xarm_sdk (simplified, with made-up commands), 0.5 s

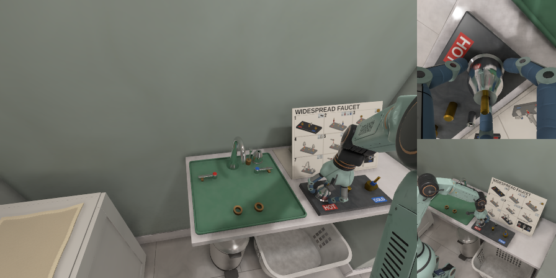R 363 -288 45, 0 0 -100, 99 14 0, 53, tips 0 -36 146, 29 17 146, -30 17 146. Base. Camera 59 196 604, 77 -12 -63, -16 -99 0
arm.set_servo_cartesian([362.8, -287.6, 44.9, -179.9, -0.1, 97.9])
arm.set_gripper_position(320)
arm.move_thumb(0.0, -35.9, 146.0)
arm.move_index(29.4, 16.7, 146.3)
arm.move_middle(-30.2, 16.7, 146.0)
base.move(0.0, 0.0, 0.0)

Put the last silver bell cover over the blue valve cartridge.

arm.set_servo_cartesian([366.0, -283.1, 115.5, -180.0, -0.1, 97.7])
arm.set_gripper_position(374)
arm.move_thumb(0.0, -40.0, 146.0)
arm.move_index(34.3, 19.6, 146.2)
arm.move_middle(-34.1, 19.4, 146.0)
base.move(0.0, 0.1, 0.0)
